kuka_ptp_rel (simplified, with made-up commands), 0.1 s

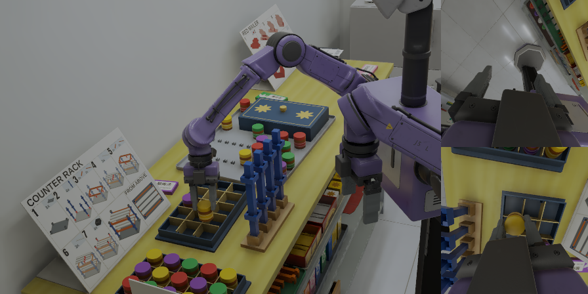R joints 134 3 12 81 18 -55 -52, 598 -140 109, 9 24 -97, 94 -33 0, 41. L joints 169 71 52 120 6 -145 105, 333 302 347, 0 0 -100, -1 -100 0, 94. Torso joints 740. Base. Camera 739 1169 1035, -14 -86 -49, -97 21 -11

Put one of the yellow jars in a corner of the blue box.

R: PTP_REL {A1 -0.44, A2 -0.34, A3 0.23, A4 -0.74, A5 0.12, A6 -0.42, A7 -0.08}
R: GRIP(31.5)
L: PTP_REL {A1 -0.01, A2 -0.05, A3 0.03, A4 0.02, A5 -0.01, A6 0.06, A7 0.00}
